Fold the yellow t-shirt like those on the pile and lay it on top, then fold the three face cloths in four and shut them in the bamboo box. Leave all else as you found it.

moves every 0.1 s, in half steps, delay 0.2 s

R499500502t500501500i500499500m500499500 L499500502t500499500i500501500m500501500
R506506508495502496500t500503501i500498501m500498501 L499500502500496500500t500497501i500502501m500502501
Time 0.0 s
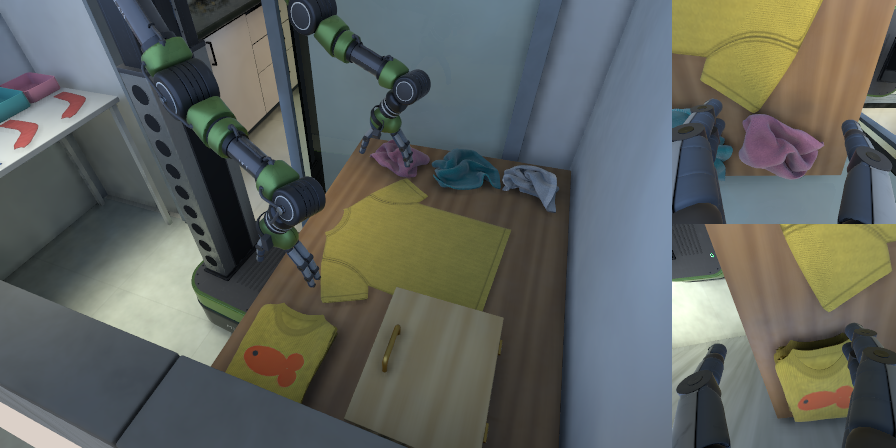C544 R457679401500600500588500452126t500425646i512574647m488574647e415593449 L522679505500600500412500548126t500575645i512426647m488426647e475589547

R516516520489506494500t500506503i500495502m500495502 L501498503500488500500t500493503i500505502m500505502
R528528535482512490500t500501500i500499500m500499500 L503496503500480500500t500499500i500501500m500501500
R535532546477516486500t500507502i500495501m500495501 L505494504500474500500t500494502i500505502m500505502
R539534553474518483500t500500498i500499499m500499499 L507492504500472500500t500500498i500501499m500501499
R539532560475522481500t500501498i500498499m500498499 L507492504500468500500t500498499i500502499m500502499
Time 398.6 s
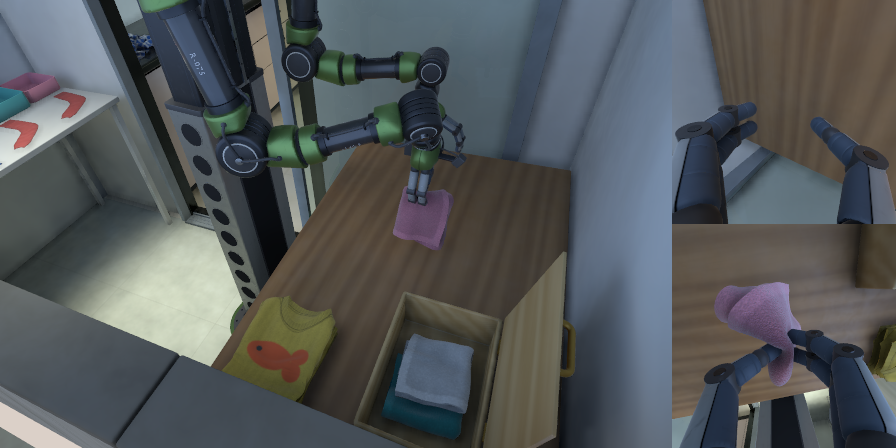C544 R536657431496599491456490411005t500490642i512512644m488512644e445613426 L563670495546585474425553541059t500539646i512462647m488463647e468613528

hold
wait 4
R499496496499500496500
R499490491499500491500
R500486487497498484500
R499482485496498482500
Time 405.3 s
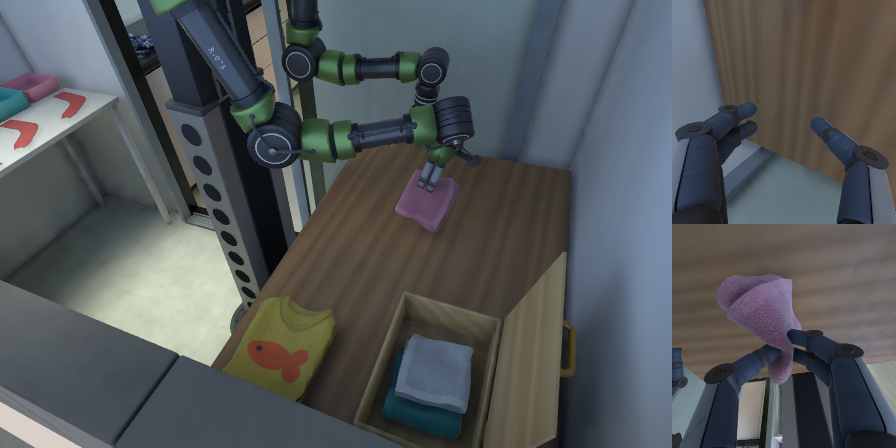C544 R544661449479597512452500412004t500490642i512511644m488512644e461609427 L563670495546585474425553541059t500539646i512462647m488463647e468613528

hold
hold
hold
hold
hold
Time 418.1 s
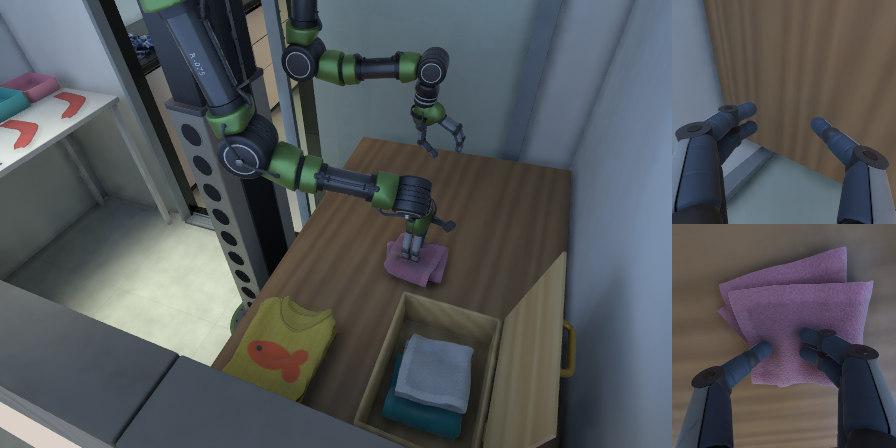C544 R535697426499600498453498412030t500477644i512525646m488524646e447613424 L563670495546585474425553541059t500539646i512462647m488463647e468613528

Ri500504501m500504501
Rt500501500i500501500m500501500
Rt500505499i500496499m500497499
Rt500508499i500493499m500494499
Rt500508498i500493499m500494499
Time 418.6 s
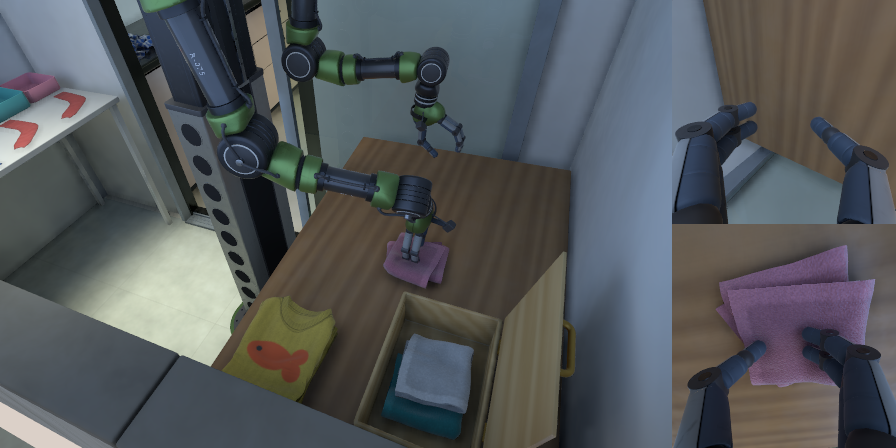C544 R535697426499600498453498412037t500473645i512527646m488527646e447613424 L563670495546585474425553541059t500539646i512462647m488463647e468613528

Rt500507498i500494499m500493499
Rt500507499i500494499m500493499
Rt500505499i500494499m500494499
Rt500505499i500494499m500495499
R500504500t500505499i500494499m500495499
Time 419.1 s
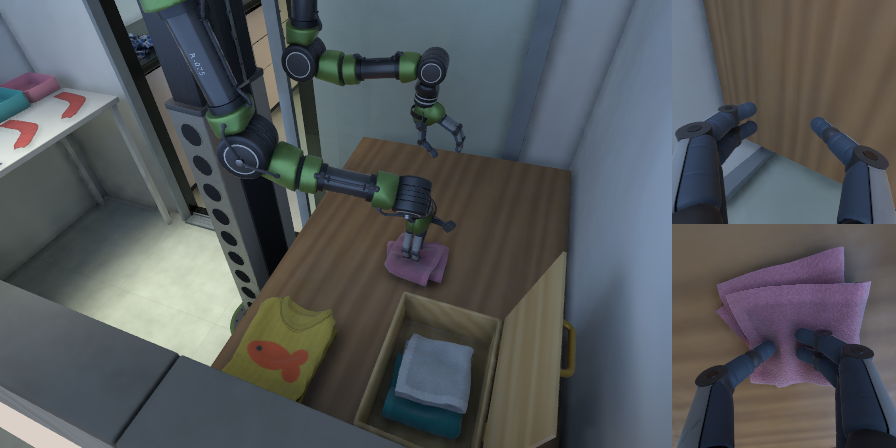C544 R535697426499600498453498412019t500483643i512520645m488519645e447613424 L563670495546585474425553541059t500539646i512462647m488463647e468613528

hold
Rt500504499i500495499m500495499
Rt500506499i500494499m500494499
Rt500508497i500493498m500492498
Rt500511496i500490497m500490497
Rt500512495i500488496m500488496
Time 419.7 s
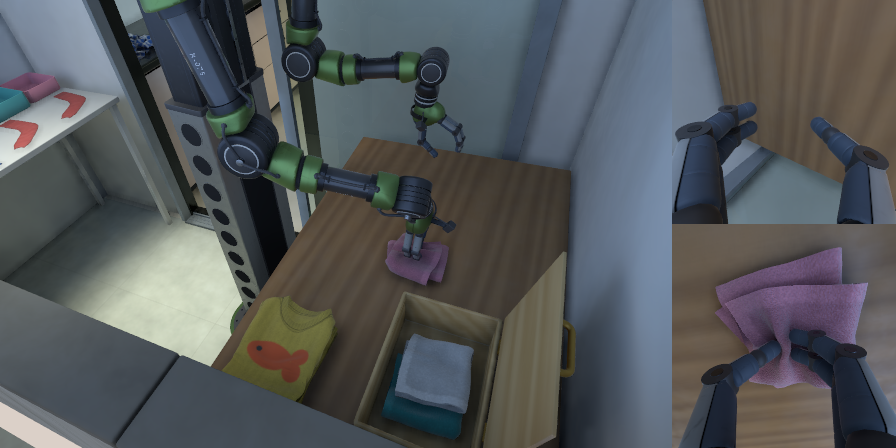C544 R535697426499600498453498412007t500489642i512513645m488514645e447613424 L563670495546585474425553541059t500539646i512462647m488463647e468613528

Rt500511495i500488495m500489496
Rt500512494i500487495m500488495
Rt500514493i500486494m500487494
hold
hold
Rt500514493i500486494m500487495
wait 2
Rt500515493m500486494
hold
Rt500515492
Rt500515492i500485494
hold
Ri500485493
Rt500516492m500485494
Ri500485493
R499502502
R501502509502502501500m500485493
R503502516502506501500i500484493
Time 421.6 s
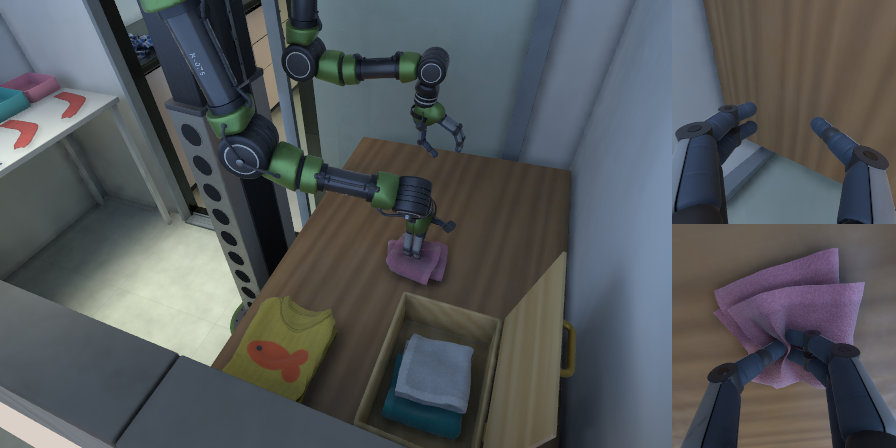C544 R535697426499600498453498412000t500493642i512510645m488509645e447613424 L563670495546585474425553541059t500539646i512462647m488463647e468613528

R506502525500508500500
R509502530500510500500
R509502535500510500500
R511502537500510500500
R512502540501512498500
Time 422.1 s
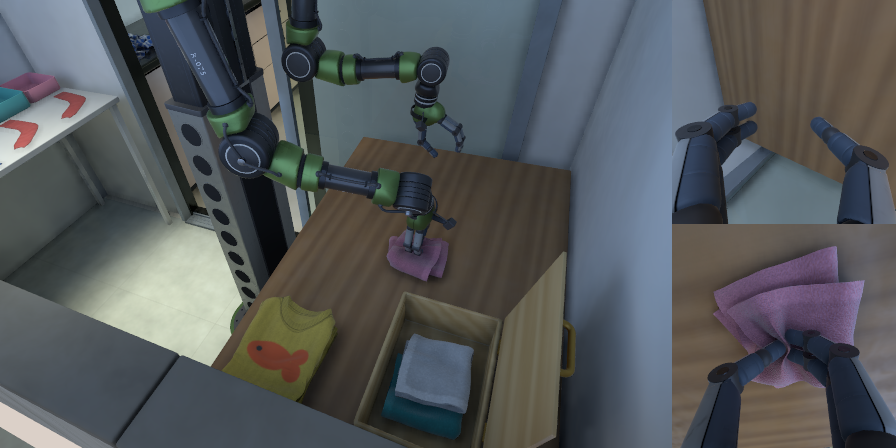C544 R537697430498600499449498414000t500493642i512509645m488509645e447613425 L563670495546585474425553541059t500539646i512462647m488463647e468613528

R513502542501512498500
R513502542501514498500
R514502545500514500500
R514502547500514500500
R514502547500514500500
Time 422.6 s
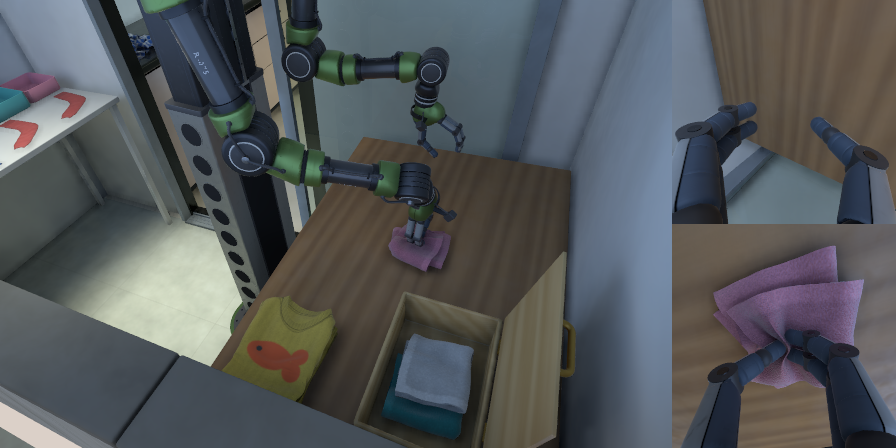C544 R539697438499600499442498419000t500493642i512509645m488509645e448613426 L563670495546585474425553541059t500539646i512462647m488463647e468613528

R514502547500514500500t500517491
R514502547501516498500
R512502546501514498500
R512500544500514500500
R513500542500514500500
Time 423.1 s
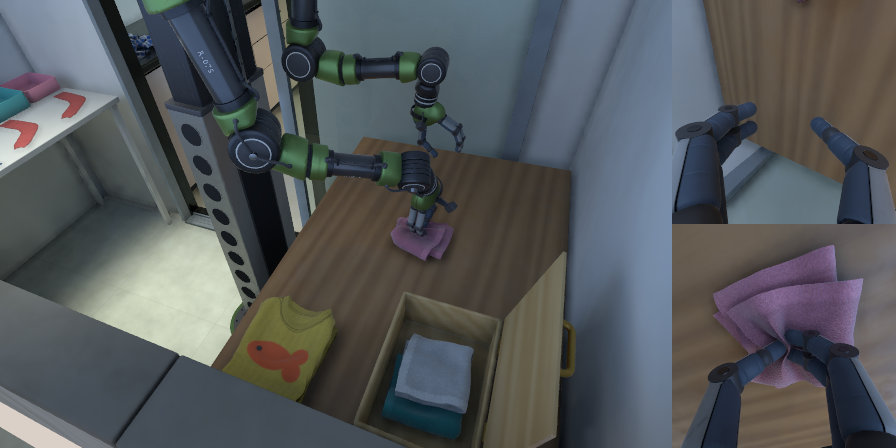C544 R542697447499600499434498425000t500493642i512509645m488509645e450612428 L563670495546585474425553541059t500539646i512462647m488463647e468613528

R513500542500512500500
R512502540503512499500
R511502537503512499500
R508502532502510501500
R507500528500508500500
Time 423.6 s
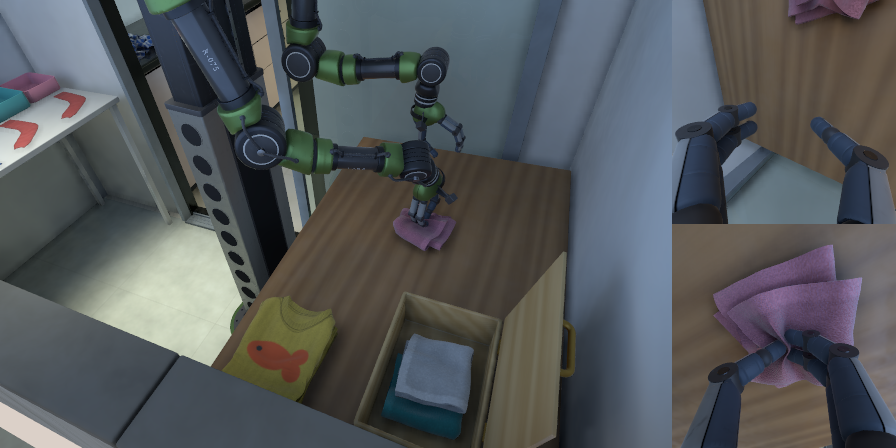C544 R544697455498600499428498431000t500494642i512509645m488509645e453612430 L563670495546585474425553541059t500539646i512462647m488463647e468613528

R506502519500506500500
R502502511
hold
hold
hold
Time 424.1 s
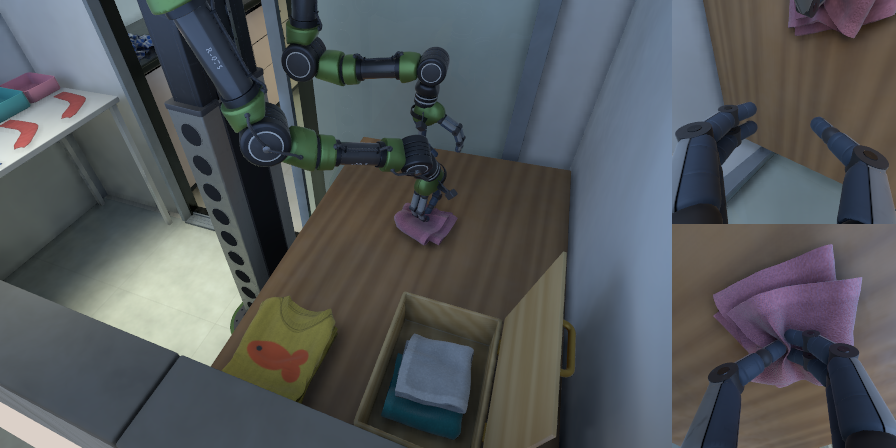C544 R546697459498600499425498434000t500494642i512509645m488509645e454611431 L563670495546585474425553541059t500539646i512462647m488463647e468613528

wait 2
R499488497500496500500
R497476497501494498500
R496464494501490498500
R496460492501490498500m500485493
R495460490501488498500
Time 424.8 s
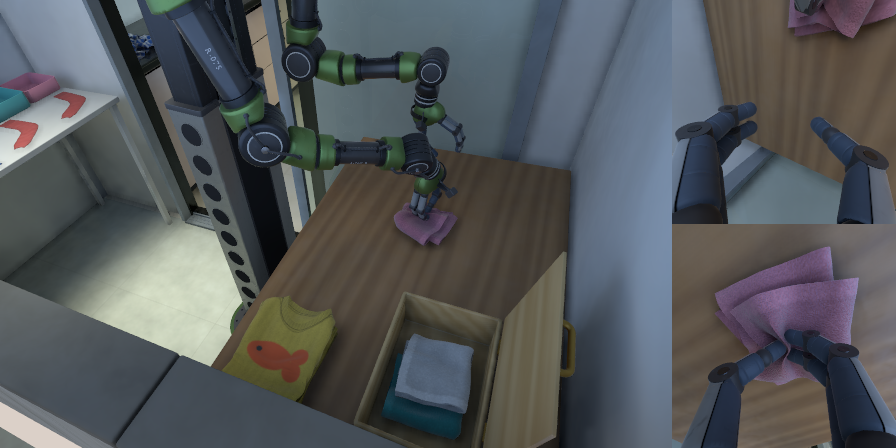C544 R545694458499600499427499432000t500494642i512509645m488509645e453612431 L563670495546585474425553541059t500539646i512462647m488463647e468613528

R494464487503488499500
R492466487503488499500
R492468485503488499500
R492470485505488497500m500485493
R491474482508486494500
